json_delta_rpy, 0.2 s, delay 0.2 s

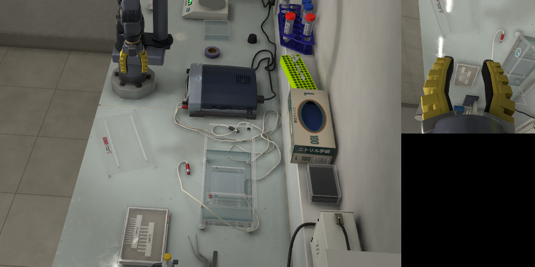R 319 63 1137, 4 1 -100, -12 99 1, 37. Camera 1556 280 2105, -71 -1 -70, -5 100 4

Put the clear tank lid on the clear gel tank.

{"arm": {"position": {"x": -2.3, "y": -10.7, "z": -47.6}, "rotation": {"roll": 0.2, "pitch": -1.3, "yaw": 3.6}, "grip": 0.40}}
